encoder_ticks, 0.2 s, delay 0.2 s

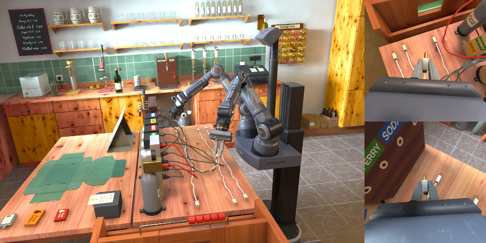R joints 11 33 1 89 -67 45 85, 575 -422 147, 33 -46 -83, -82 -58 0, 15. L joints -66 60 -106 123 44 35 8, 402 360 202, 29 48 -82, 89 -44 6, 15. Torso joints 496. Base. Camera 684 1579 823, -8 -94 -33, -99 11 -5
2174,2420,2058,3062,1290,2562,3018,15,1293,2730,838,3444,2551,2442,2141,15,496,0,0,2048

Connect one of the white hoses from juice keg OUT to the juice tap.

2183,2383,2084,3106,1287,2514,2934,0,1143,2785,802,3393,2509,2567,2178,0,496,0,0,2048
